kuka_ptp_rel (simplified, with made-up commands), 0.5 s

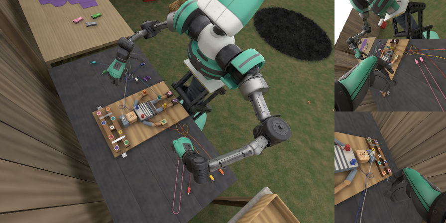R joints 37 47 -30 116 47 -77 6, 510 -187 147, 9 -11 -99, 84 54 2, 9, tips 21 30 125, 21 63 126, 5 45 116, -9 33 67, -20 34 60. L joints 98 69 -90 82 130 -94 -110, 461 336 222, 17 -11 -98, 52 86 0, 9, tips 21 -30 124, 21 -63 125, 5 -44 116, -9 -33 67, -20 -34 60. Torso joints 282. Base. Camera 671 409 928, -34 -33 -88, -83 55 12

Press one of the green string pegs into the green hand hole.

R: PTP_REL {A1 -24.19, A2 8.30, A3 20.16, A4 2.77, A5 -0.68, A6 8.27, A7 28.81}
R: GRIP(9.0)
L: PTP_REL {A1 -0.02, A2 -0.03, A3 -0.01, A4 -0.09, A5 0.01, A6 -0.02, A7 -0.07}
L: GRIP(9.3)
